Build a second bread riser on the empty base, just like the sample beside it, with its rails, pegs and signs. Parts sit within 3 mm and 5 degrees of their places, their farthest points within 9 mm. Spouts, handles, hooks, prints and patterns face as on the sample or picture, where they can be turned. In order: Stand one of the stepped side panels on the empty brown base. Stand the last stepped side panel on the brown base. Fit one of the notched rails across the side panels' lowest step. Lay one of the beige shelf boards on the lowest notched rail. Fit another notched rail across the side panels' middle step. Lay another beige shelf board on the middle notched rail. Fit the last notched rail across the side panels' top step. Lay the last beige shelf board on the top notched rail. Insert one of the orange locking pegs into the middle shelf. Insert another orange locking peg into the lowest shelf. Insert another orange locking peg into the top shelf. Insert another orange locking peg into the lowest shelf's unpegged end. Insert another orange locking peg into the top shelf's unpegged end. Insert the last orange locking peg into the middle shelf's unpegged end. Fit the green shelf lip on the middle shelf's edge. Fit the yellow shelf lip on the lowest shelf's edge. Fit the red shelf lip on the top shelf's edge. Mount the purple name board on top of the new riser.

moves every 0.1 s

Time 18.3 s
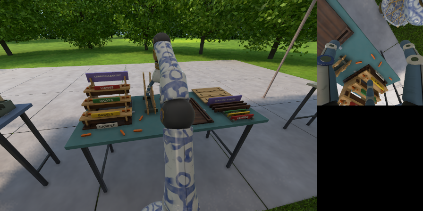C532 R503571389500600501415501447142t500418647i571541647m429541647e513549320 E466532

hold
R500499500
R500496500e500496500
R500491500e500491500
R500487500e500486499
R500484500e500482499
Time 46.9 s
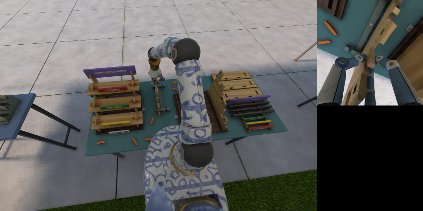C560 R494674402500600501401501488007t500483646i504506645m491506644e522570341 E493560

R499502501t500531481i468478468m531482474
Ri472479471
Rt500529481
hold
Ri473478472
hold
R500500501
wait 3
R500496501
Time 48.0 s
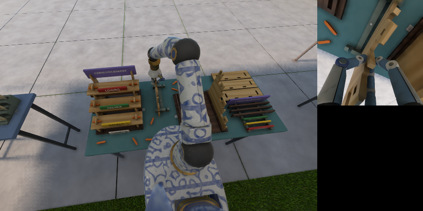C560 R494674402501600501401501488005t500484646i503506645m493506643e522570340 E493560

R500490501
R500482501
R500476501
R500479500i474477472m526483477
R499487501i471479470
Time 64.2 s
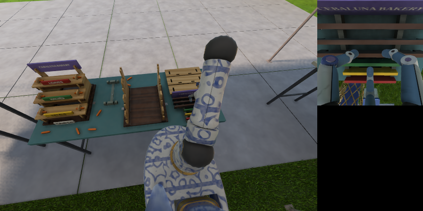C558 R572691379499599512592506461056t500461646i534520646m474515648e546564353 E493560

Rm512493498
hold
Rm505497499
hold
hold
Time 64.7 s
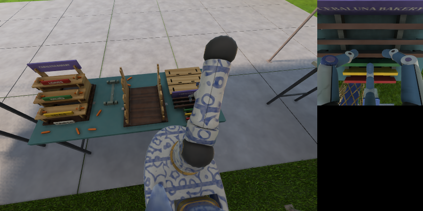C558 R572691379499599512592506461047t500461646i534520646m486508647e546564353 E493560

R502505504
R502509504
R502512504499500500500
R502514504
R502515504500501501500
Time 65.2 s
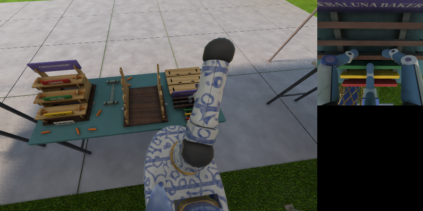C558 R572695379500599511592505462047t500461646i534520646m486508647e547568355 E493560

R502514504
R501511504
R501507504
R502505504
Rm498501501
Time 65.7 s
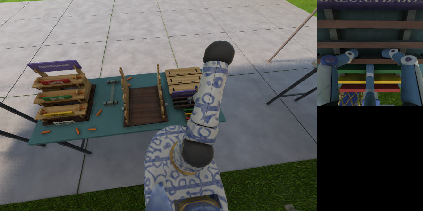C558 R572700380500599512592505462046t500461646i534520646m488507646e549570356 E493560

Rm496502502
Rm495504503
Rm494504504
Rt500506500i495497500m510495496
Rm515492492
Rt500504500m514493493
Rt500502500m509495495
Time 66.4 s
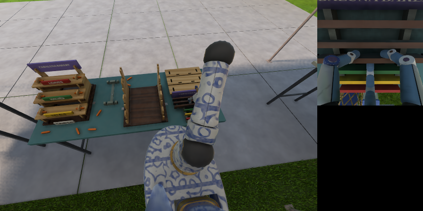C558 R572700379500599512592505462036t500464647i531517647m495503644e549571357 E493560

Rt500504500i496499501m509495495
Rt500506499i494499500
Rt500507499i493499500
Rt500507499i492499499
Rt500507498i493500498
hold
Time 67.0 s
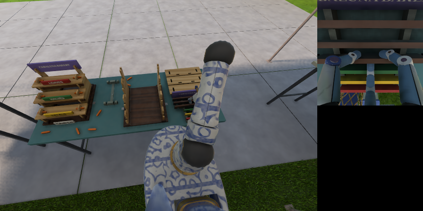C558 R572700379500599512592505462032t500467647i529516647m495504645e549570356 E493560

hold
R502497504
R501491504
R497482503
R492473500
